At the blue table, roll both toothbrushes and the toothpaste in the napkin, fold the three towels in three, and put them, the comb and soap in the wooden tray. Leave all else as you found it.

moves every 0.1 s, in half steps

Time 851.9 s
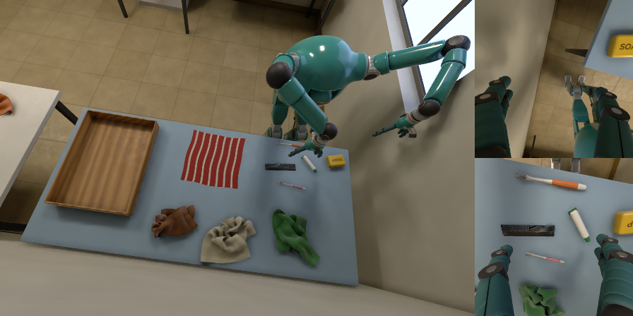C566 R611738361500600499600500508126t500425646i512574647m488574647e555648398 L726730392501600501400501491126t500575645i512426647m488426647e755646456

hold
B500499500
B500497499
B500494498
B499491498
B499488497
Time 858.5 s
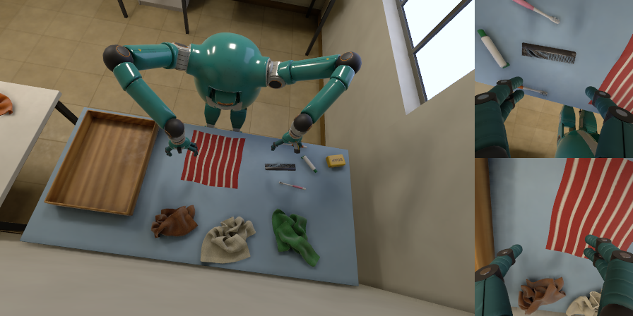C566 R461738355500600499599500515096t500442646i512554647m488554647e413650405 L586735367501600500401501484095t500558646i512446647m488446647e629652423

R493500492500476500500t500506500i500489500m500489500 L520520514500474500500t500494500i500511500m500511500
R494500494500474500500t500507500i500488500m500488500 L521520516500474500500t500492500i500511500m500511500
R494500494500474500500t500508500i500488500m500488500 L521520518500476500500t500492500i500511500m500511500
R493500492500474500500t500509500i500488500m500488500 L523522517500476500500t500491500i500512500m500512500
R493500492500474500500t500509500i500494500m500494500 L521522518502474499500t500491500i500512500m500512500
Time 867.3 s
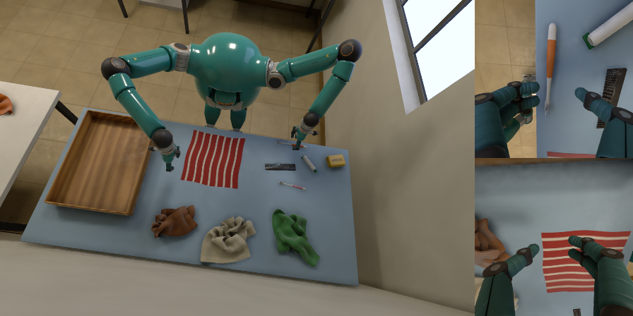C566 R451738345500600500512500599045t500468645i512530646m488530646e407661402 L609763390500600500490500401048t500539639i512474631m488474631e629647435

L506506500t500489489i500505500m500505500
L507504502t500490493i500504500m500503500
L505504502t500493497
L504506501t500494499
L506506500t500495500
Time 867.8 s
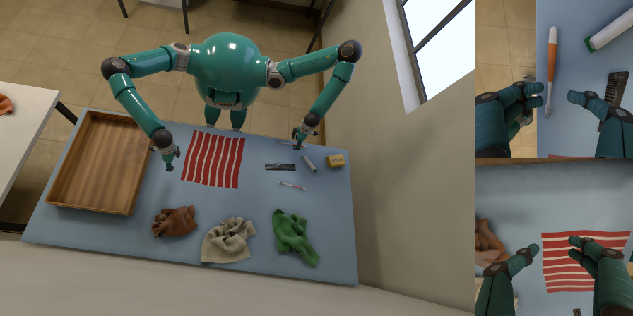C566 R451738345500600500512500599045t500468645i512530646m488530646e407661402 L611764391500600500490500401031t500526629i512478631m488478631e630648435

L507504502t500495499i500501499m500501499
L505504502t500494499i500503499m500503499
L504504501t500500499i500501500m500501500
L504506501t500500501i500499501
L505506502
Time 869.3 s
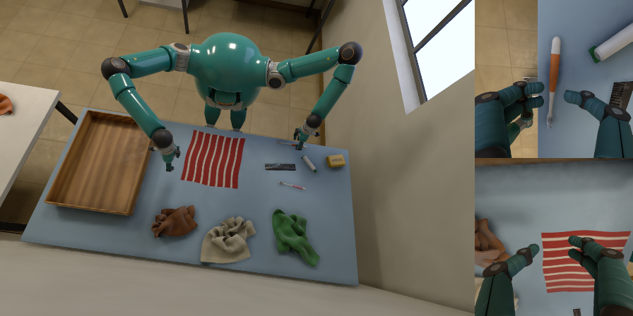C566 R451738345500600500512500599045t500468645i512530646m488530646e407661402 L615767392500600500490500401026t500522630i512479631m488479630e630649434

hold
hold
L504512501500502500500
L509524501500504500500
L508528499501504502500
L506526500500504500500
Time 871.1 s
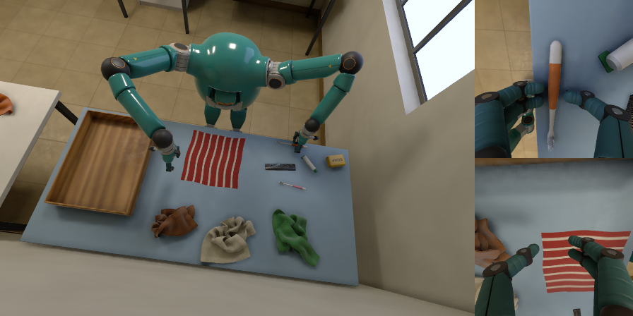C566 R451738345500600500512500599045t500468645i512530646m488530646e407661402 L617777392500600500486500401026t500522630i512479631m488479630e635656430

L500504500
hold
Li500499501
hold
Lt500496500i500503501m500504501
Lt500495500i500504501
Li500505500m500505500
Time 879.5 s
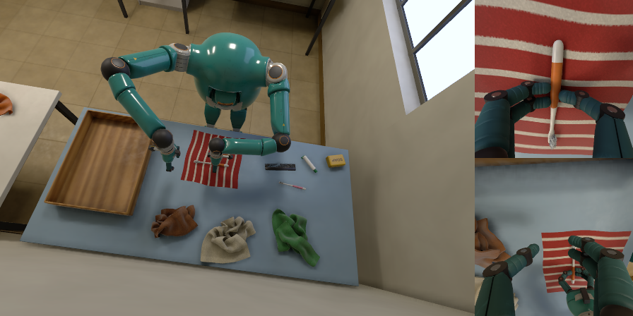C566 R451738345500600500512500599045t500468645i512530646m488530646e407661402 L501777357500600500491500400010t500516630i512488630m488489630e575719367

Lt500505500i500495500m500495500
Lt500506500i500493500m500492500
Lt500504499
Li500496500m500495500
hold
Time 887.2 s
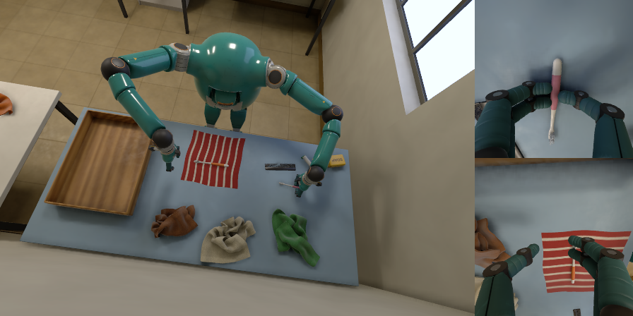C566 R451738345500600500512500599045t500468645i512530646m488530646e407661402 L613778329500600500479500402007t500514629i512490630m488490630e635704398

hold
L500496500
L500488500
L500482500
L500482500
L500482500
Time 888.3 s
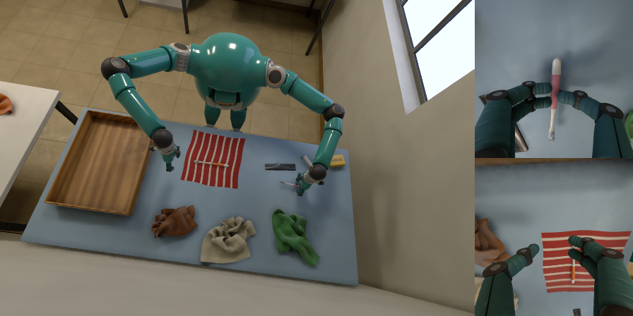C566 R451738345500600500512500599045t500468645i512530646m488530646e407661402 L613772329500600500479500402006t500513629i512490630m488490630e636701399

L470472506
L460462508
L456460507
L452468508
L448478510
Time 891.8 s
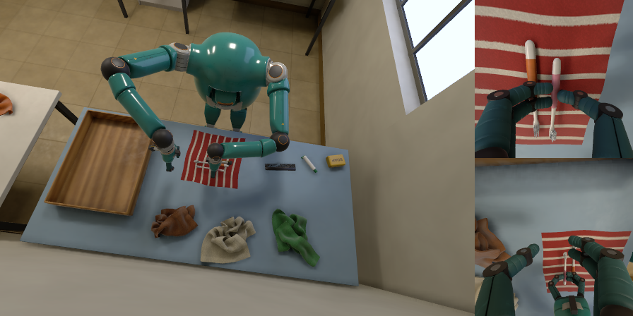C566 R451738345500600500512500599045t500468645i512530646m488530646e407661402 L500772348500600500487500401005t500513630i512491630m488491630e572716366

L500516500
L500518500500498500500
L500516500
L500512500
L500506500
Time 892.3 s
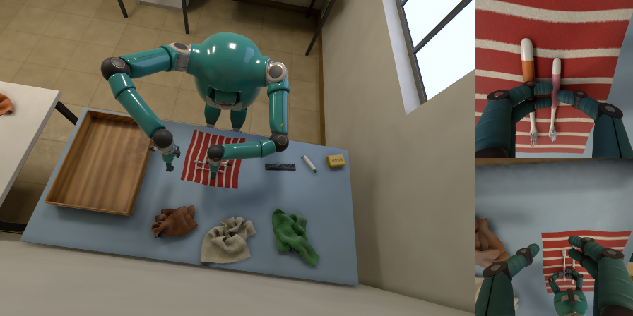C566 R451738345500600500512500599045t500468645i512530646m488530646e407661402 L500776348500600500489500401005t500513630i512491630m488491630e572718366

hold
hold
Lt500498499i500501500m500501500
Lt500499500i500501500m500501500
Lt500502500i500498500m500498500
L500502500t500503500i500497500m500497500
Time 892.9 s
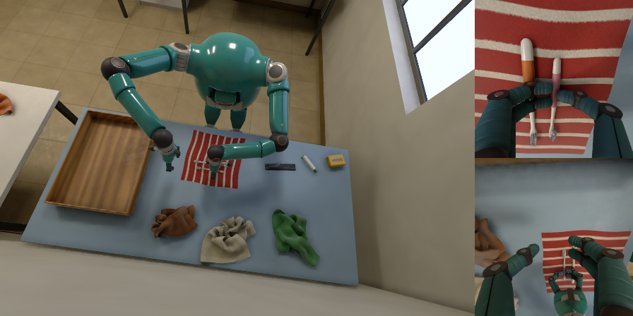C566 R451738345500600500512500599045t500468645i512530646m488530646e407661402 L500776348500600500489500401005t500514630i512491630m488491630e572718367

Lt500505500i500495500m500495500
Lt500505500i500492501m500493500
Lt500503499i500492501
Li500493501
Li500495500
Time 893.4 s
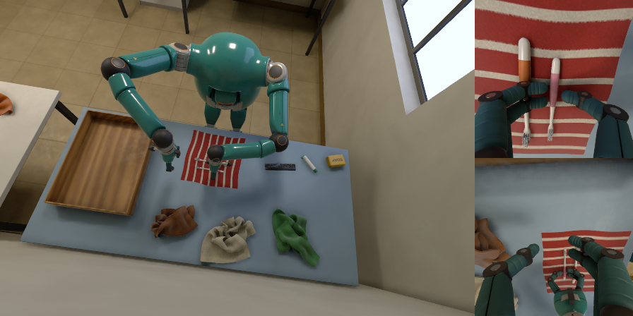C566 R451738345500600500512500599045t500468645i512530646m488530646e407661402 L500777348500600500489500401019t500519630i512482630m488484630e572719367

Li500497501
hold
Lt500499500
hold
Li500501500
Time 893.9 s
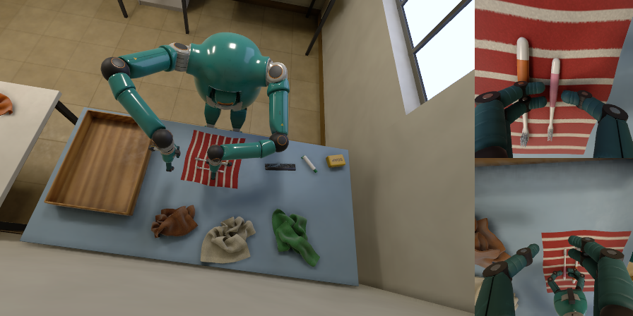C566 R451738345500600500512500599045t500468645i512530646m488530646e407661402 L500777348500600500489500401020t500519629i512480631m488483630e572719367

hold
L500498500i500502500
L500488500
L500474500i500502500
L500466500
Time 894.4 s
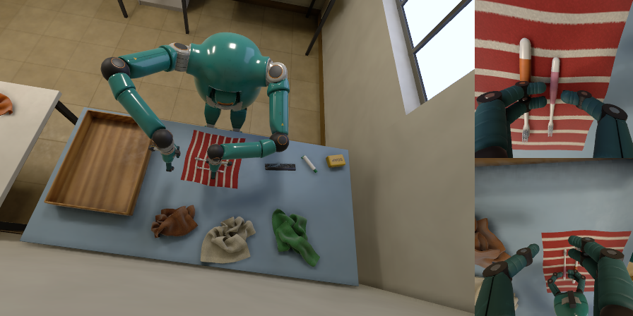C566 R451738345500600500512500599045t500468645i512530646m488530646e407661402 L500774348500600500489500401019t500518629i512482631m488483630e572717366

L504464501t500506500i500495500m500494500
L522458501t500509500i500492500m500491500
L543454502
L565458503
R500500500 L577468502
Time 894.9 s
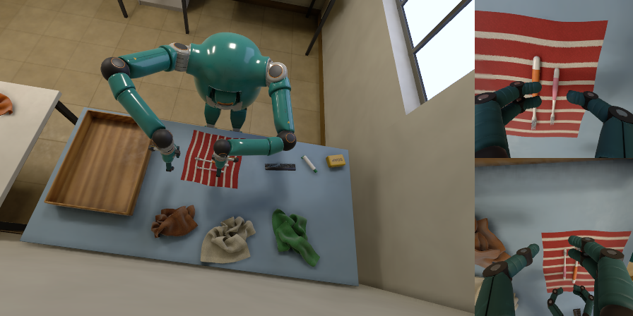C566 R451738345500600500512500599045t500468645i512530646m488530646e407661402 L509762349500600500489500401035t500527629i512475631m488475630e581712366

L582484503502508499500
L580496504502518499500
L580500504499520498500
L582500505500520500500
L587500507502520499500
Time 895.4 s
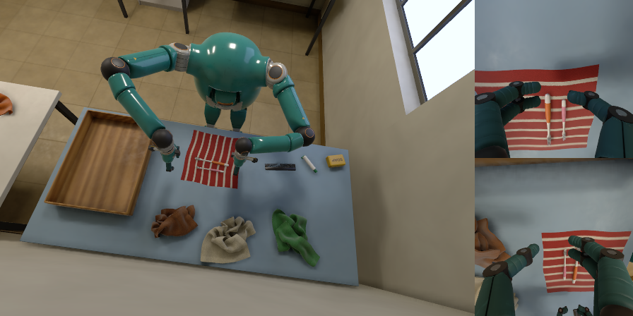C566 R451738345500600500512500599045t500468645i512530646m488530646e407661402 L531760350500600500475499403036t500527629i512474631m488474630e602709372

L590500509502520499500e579478538
L590500509500520500500
L594500507499520498500
L594500509500520500500
L596500508502520499500
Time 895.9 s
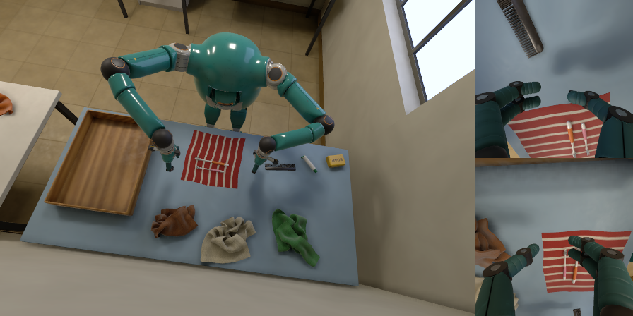C566 R451738345500600500512500599045t500468645i512530646m488530646e407661402 L557760353500600500456499410036t500527629i512474631m488474630e624703386

L596500508502520499500
L594500509500520500500
L597500510500520500500
L594500509500520500500
L593500510500520500500
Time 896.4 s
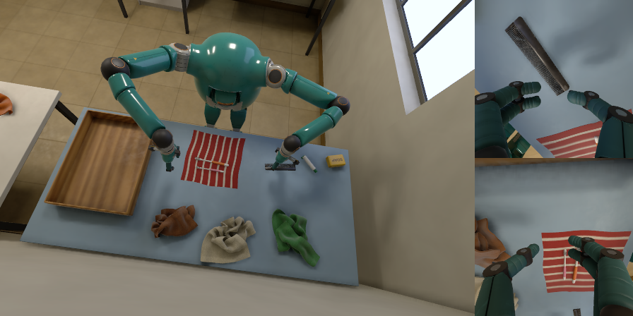C566 R451738345500600500512500599045t500468645i512530646m488530646e407661402 L584760356500600500440500420036t500527629i512474631m488474630e640692405

L590500509500520500500
L590500509500520500500
L588500509500520500500
L584500509499518498500
L579500508499520498500
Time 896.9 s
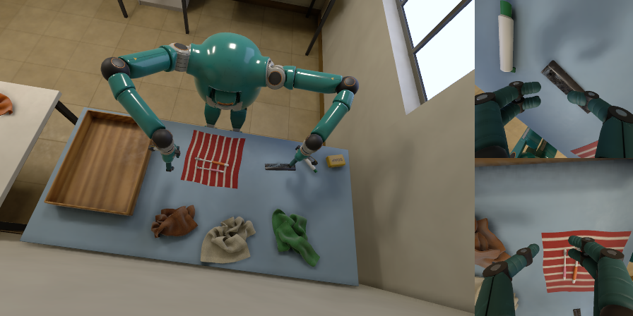C566 R451738345500600500512500599045t500468645i512530646m488530646e407661402 L609760360500600500426500433036t500527629i512474631m488474630e644679421

L575500508500520500500
L573504508500518500500
L568514508500514500500
L564524507500508500500
L557530505500504500500
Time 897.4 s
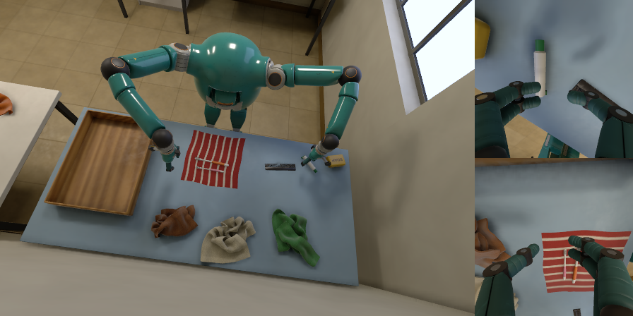C566 R451738345500600500512500599045t500468645i512530646m488530646e407661402 L628762362500600501417500444036t500527629i512474631m488474630e643672428

L546528503497504499500
L524516502
L507504502500500500500
hold
hold
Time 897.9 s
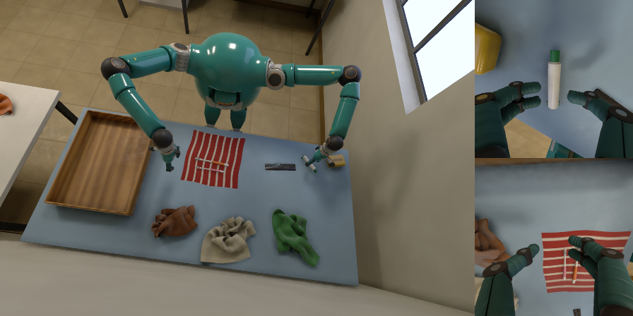C566 R451738345500600500512500599045t500468645i512530646m488530646e407661402 L634766363500600500416500446036t500527629i512474631m488474630e644672428

L498514501
L499530503500498500500
L499536503
L500532500
L501526502
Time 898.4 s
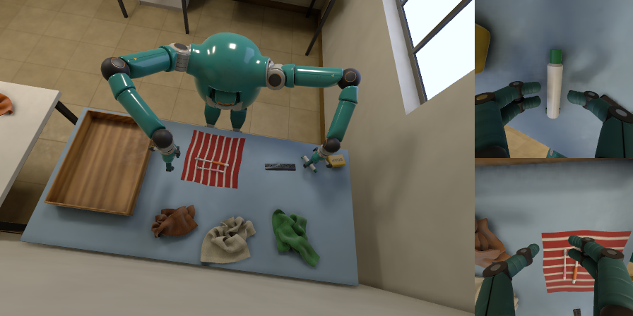C566 R451738345500600500512500599045t500468645i512530646m488530646e407661402 L634773363500600500416500445036t500527629i512474631m488474630e644675426

L501522502
L500516500
L500512500
hold
hold
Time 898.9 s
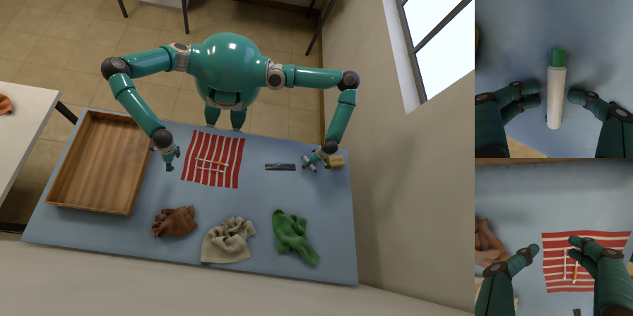C566 R451738345500600500512500599045t500468645i512530646m488530646e407661402 L634777364500600500416500445036t500527629i512475631m488474630e645677425

hold
Lt500493500i500505500m500505500
hold
Li500505500m500505500
Li500505500m500505500
Lt500499500i500505500m500505500
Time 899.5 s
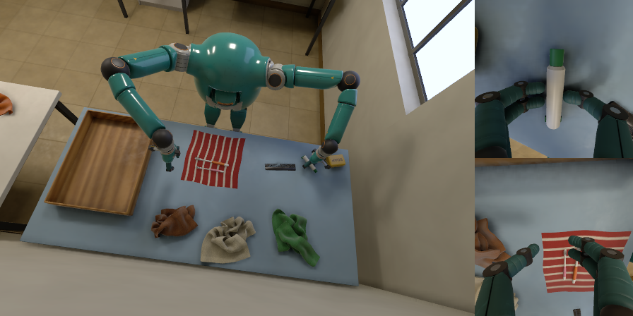C566 R451738345500600500512500599045t500468645i512530646m488530646e407661402 L634777364500600500416500445023t500521629i512481631m488480630e645677425

Lt500498500i500505500m500505500
Lt500497500i500505500m500505500
Lt500501500i500501500m500505500
Lt500500499m500500499
Lt500498498i500502499m500501499
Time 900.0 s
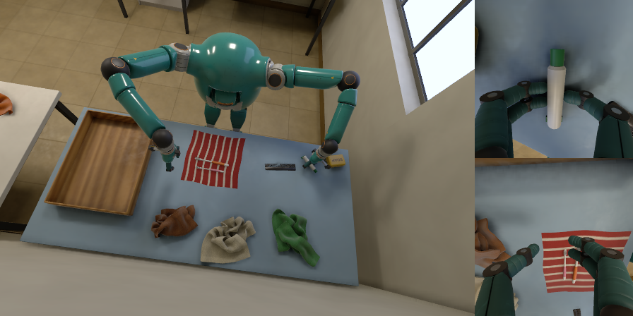C566 R451738345500600500512500599045t500468645i512530646m488530646e407661402 L634777364500600500416500445020t500521629i512484631m488484631e645677425

Lt500495497i500504498m500502498
Lt500495498
Lt500495498i500505498m500505498
Lt500495499
hold
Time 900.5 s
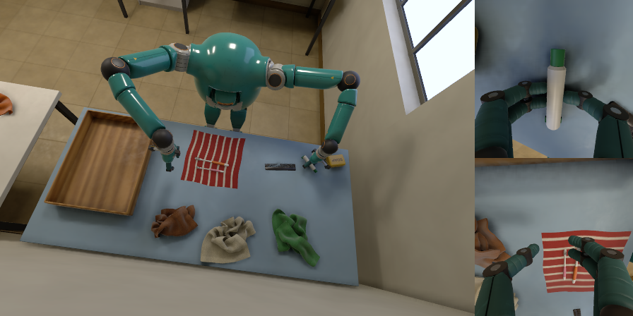C566 R451738345500600500512500599045t500468645i512530646m488530646e407661402 L634777364500600500416500445017t500519629i512485630m488485630e645677425

hold
L500492500
L500482500
L500478500
L500478500
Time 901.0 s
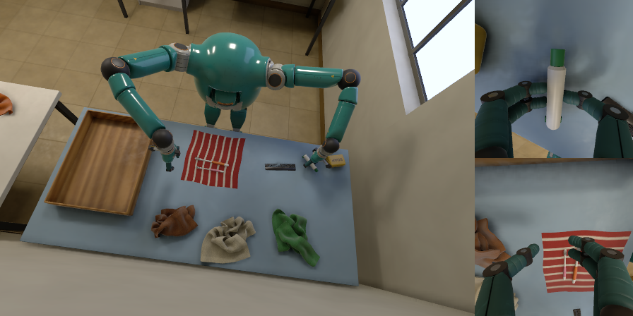C566 R451738345500600500512500599045t500468645i512530646m488530646e407661402 L634773364500600500416500445017t500519629i512485630m488485630e644675426

L500478500
L500480500
L500488500
hold
hold
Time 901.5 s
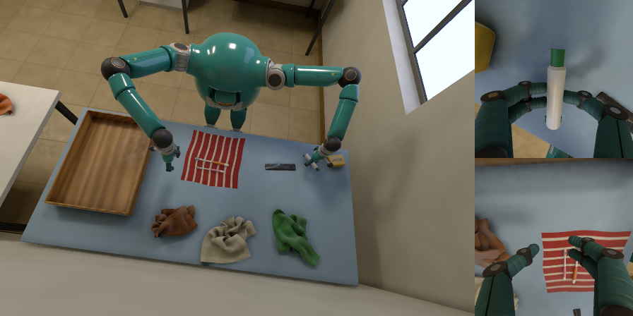C566 R451738345500600500512500599045t500468645i512530646m488530646e407661402 L634770364500600500416500445017t500519629i512485630m488485630e644673427

L480478498500494500500
L459456498500488500500
L446452498502488499500
L439462496502488499500
L435478495500486500500
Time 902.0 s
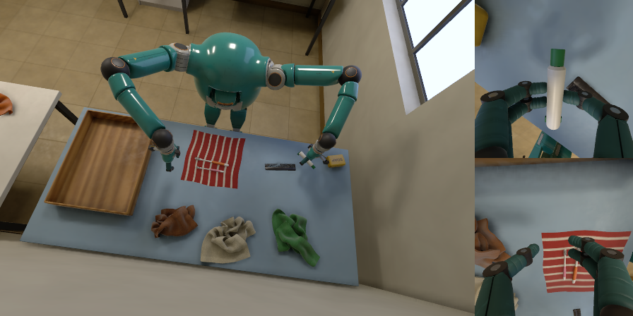C566 R451738345500600500512500599045t500468645i512530646m488530646e407661402 L621760362500600500423500436017t500519629i512485630m488485630e643672428

L433492496500486500500
L430500495500486500500
L428500494501486502500
L426500494501486502500
L422500496500484500500e495542457
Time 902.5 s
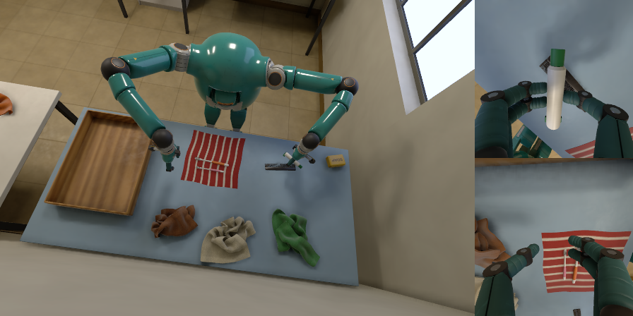C566 R451738345500600500512500599045t500468645i512530646m488530646e407661402 L601760361500600500433500426017t500519629i512485630m488485630e644681420

L420500494500484500500e488542449
L417498493500486500500e482542443
L417500493502486499500
L414500492500484500500
L415500494501484502500
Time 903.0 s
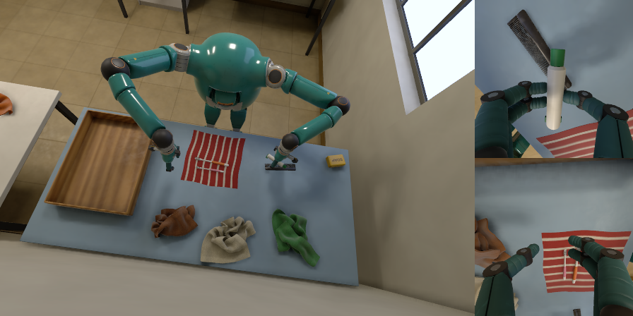C566 R451738345500600500512500599045t500468645i512530646m488530646e407661402 L578760358500600500444500417017t500519629i512485630m488485630e639694404

L413500495501484502500
L413500493500484500500
L413500493500486500500
L413498493500486500500
L413498495500484500500
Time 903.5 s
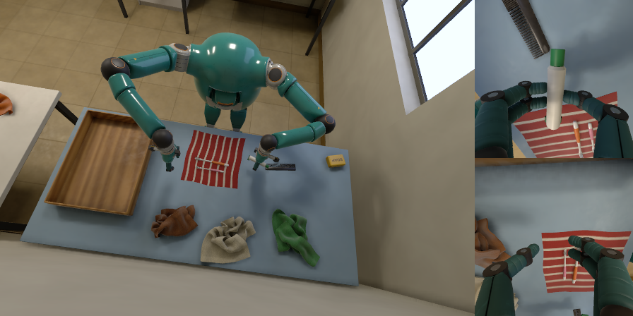C566 R451738345500600500512500599045t500468645i512530646m488530646e407661402 L553760356500600500457500410017t500519629i512485630m488485630e624705386

L413500495500484500500
L415500494500486500500e428514453
L418500495498486501500e428508458
L418500497498486501500
L421500498500484500500
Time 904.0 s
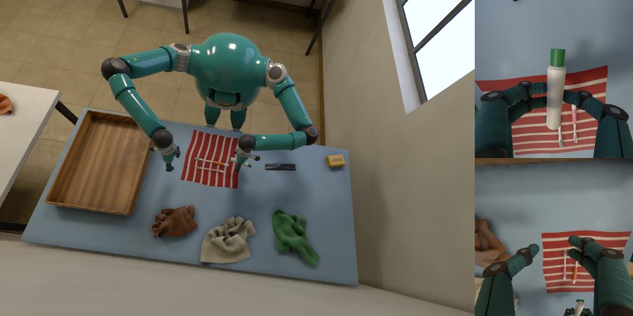C566 R451738345500600500512500599045t500468645i512530646m488530646e407661402 L530760354500600500471500404017t500519629i512485630m488485630e604709372

L423498498500484500500
L425500499501486502500
L430498499499486503500
L432500501498484501500
L435502502500486500500
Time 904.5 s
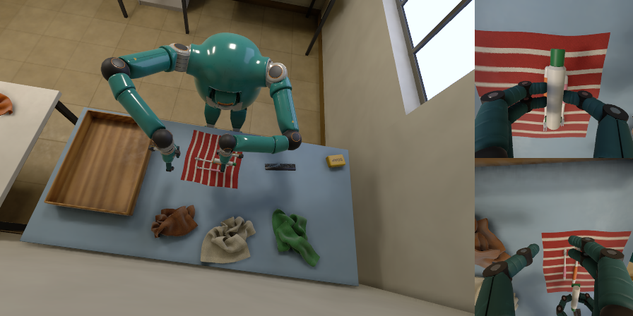C566 R451738345500600500512500599045t500468645i512530646m488530646e407661402 L510760353500600500485500401017t500519629i512485630m488485630e585711366

L437516501500492500500
L439532502
L446544504
L456544503
L475530500
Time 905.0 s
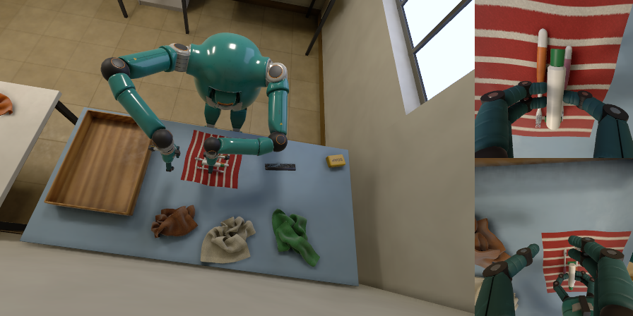C566 R451738345500600500512500599045t500468645i512530646m488530646e407661402 L496770354501600500487500401017t500519629i512485630m488485630e569715365

hold
hold
hold
hold
L500504500
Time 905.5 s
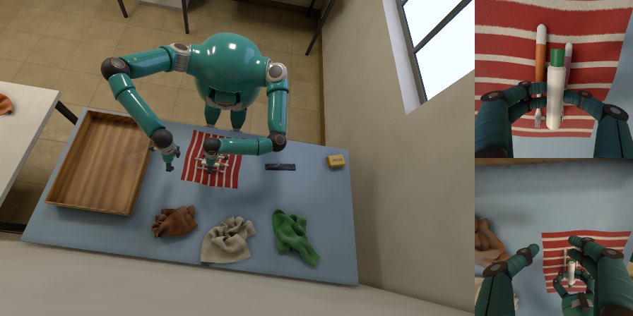C566 R451738345500600500512500599045t500468645i512530646m488530646e407661402 L496770354500600500487500401017t500519629i512485630m488485630e569716366

L501510502
L501514502
L501516502
L500514500
L498510501
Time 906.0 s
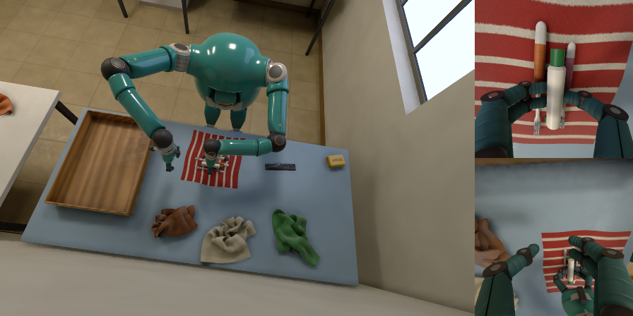C566 R451738345500600500512500599045t500468645i512530646m488530646e407661402 L496774354500600500487500401017t500519629i512485630m488485630e569718366

L498506501
hold
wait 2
Lt500498499i500502499m500502500
Lt500501500i500501500m500501500
Lt500502500i500498500m500499500
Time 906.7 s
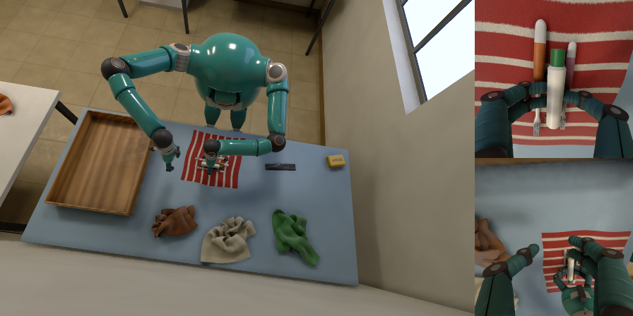C566 R451738345500600500512500599045t500468645i512530646m488530646e407661402 L495775354500600500487500401018t500520629i512485631m488484631e569718366

Lt500503500i500497500m500497500
Lt500503500i500496500m500496500
Lt500505500i500493500m500493500
Lt500502500
Lt500501500
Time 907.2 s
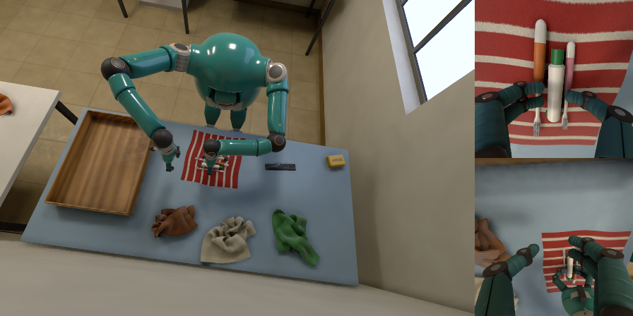C566 R451738345500600500512500599045t500468645i512530646m488530646e407661402 L495775354500600500487500401029t500525630i512478631m488478631e569718366

hold
hold
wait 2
L500488500
L501474502
L501464502
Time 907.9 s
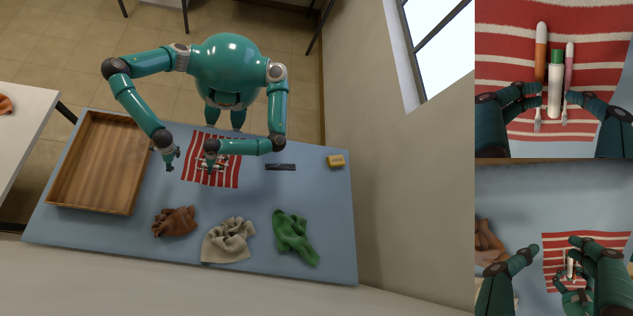C566 R451738345500600500512500599045t500468645i512530646m488530646e407661402 L495772354500600500487500401031t500525629i512476631m488477631e569717366

L503462497
L512460487
L525458474
L540458458
L549458447
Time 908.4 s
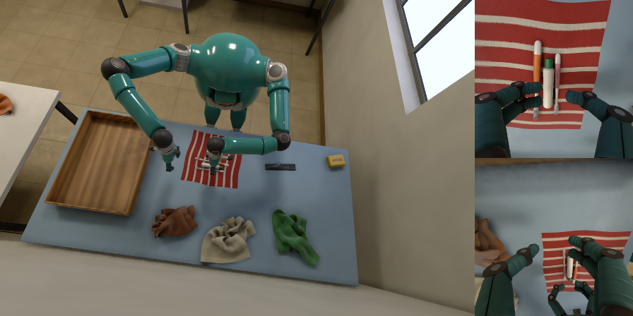C566 R451738345500600500512500599045t500468645i512530646m488530646e407661402 L501761349500600500487500401031t500525629i512476631m488477631e573711365

L547464447
L539472459
L522484477
hold
L500500500
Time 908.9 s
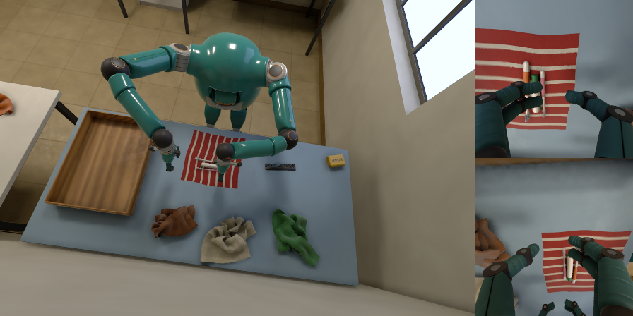C566 R451738345500600500512500599045t500468645i512530646m488530646e407661402 L510754340500600500487500401031t500525629i512476631m488477631e579706365

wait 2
Lt500506506i500494506m500494506
Lt500520515i500479514m500479514
Lt500534517i500461516m500461516
Lt500539510i500458509m500457509
hold
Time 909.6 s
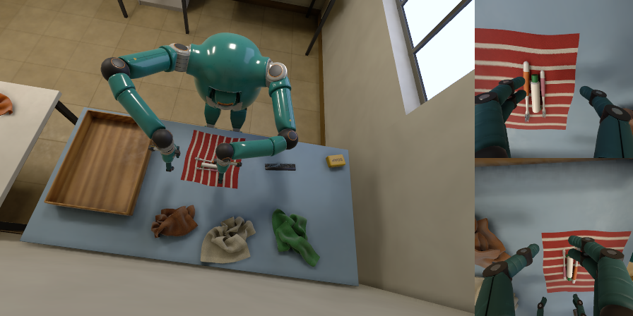C566 R451738345500600500512500599045t500468645i512530646m488530646e407661402 L510754340500600500487500401100t500557647i512440648m488440648e579706365

Lt500518498i500486499
hold
Lm500499500
Rt500504500i500496500m500496500 Lt500496500i500504500m500504500
R504504499t500505500i500495500m500495500 L499502498t500487500i500512500m500512500
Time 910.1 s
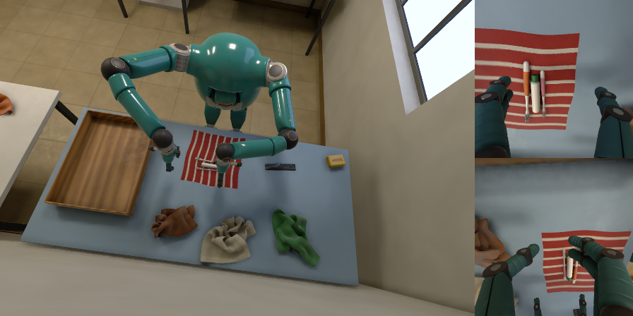C566 R451738345500600500512500599044t500469645i512530646m488530646e407661402 L509754340500600500487500401126t500574646i512427647m488427647e579706365

R508508497 L501504497m500512500
R509512497t500505500i500495500m500495500 L501506497t500490499i500510499m500511499
R509512497t500505500i500496500m500496500 L501506496t500494500i500510500m500511500
R509514497t500502500i500499500m500499500 L501506496t500495500i500511500m500512500
R509514497t500508498i500494499m500494499 L501506496t500495500i500512500m500512500
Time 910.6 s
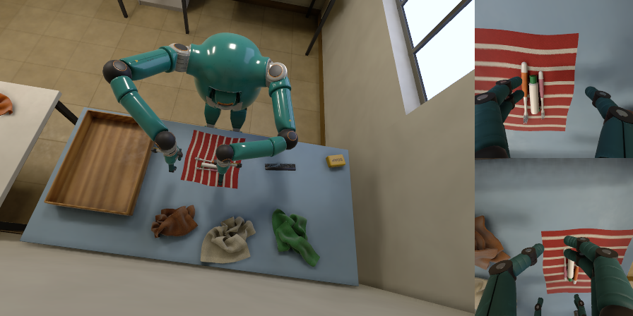C566 R453741344500600500512500599030t500476645i512523646m488523646e408662400 L510756339500600500487500401095t500558646i512445647m488446647e579707365

R511514496t500502500i500498500m500498500 L502506495t500494500i500511500m500512500
R513514495t500507498i500495499m500495499 L502506495t500493500i500511500m500512500
R513516493t500498501i500501501m500501501e513502489 L501506496t500492500i500512500m500512500
R513516493i500501501m500501501e513502489 L501508496t500491500i500512500m500512500
R513518495e513504489 L501508496t500491500i500512500m500512500
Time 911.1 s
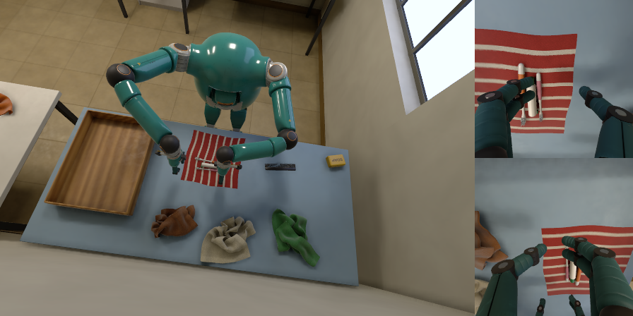C566 R457745342500600500512500599024t500480645i512521647m488521647e412663397 L510757338500600500487500401067t500548646i512462647m488464647e579707365

R514520497502500499500 L501508496503500501500t500491500i500512500m500512500
R513516495 L501506496t500491500i500512500m500512500
R515516495 L502508493t500488500i500506500m500505500
R515518495 L502508495t500488500i500506500m500505500
R515518495 L501508496t500488500i500504500m500502500
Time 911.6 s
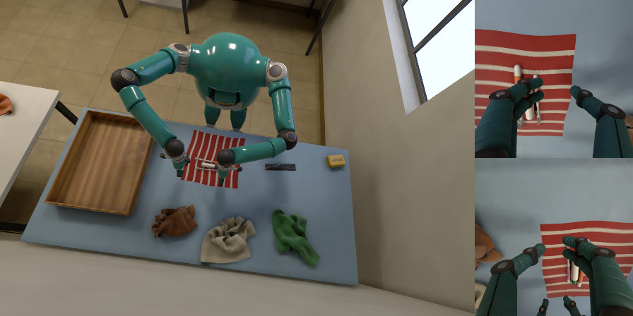C566 R461750341500600501512499599026t500478645i512521647m488521647e415666394 L510760336500600501487501401039t500532646i512476647m488477647e579709365

R513518495 L502508495t500497499i500504499m500504499
R513520495 L502510495t500487496i500512497m500511497
R515518495 L502508493t500497499i500502499m500502499
R515518495 L500508494t500488497i500508498m500507498
R513518495 L501508496t500501502i500495502m500495502
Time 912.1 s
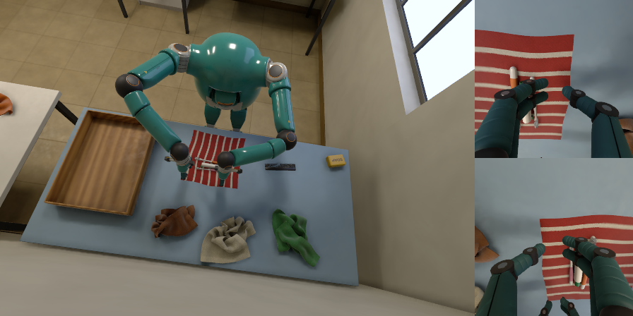C566 R465755340500600501512499599026t500478645i512521647m488521647e419669391 L511762335500600501487501401020t500521644i512484645m488484645e578710365

R513518495 L502508495
R513516493 L502506495
R513516493 L501508496
R513516495 L501508496i500499500
R513516495 L501506496m500499500
